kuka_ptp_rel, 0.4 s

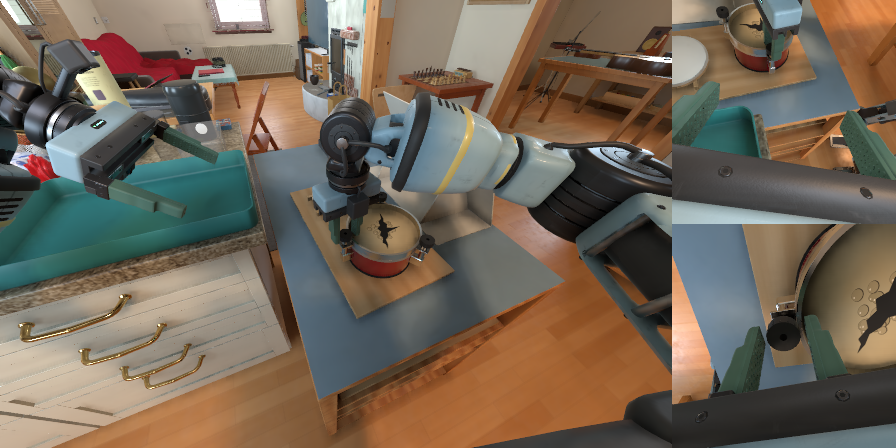R joints 124 21 -84 90 -89 97 47, 537 -72 121, 0 -1 -100, 38 -93 1, 37. L joints 100 41 -35 94 -65 90 -46, 527 156 274, -6 -83 -56, -99 13 -10, 110. Torso joints 329. Base. Head -7 44. Camera 221 -11 454, 72 -9 -69, -13 -99 0

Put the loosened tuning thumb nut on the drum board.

R: PTP_REL {A1 -0.14, A2 0.01, A3 0.20, A4 -0.20, A5 0.15, A6 0.17, A7 50.33}
L: PTP_REL {A1 -0.05, A2 0.00, A3 -0.01, A4 -0.01, A5 -0.02, A6 -0.01, A7 -0.03}
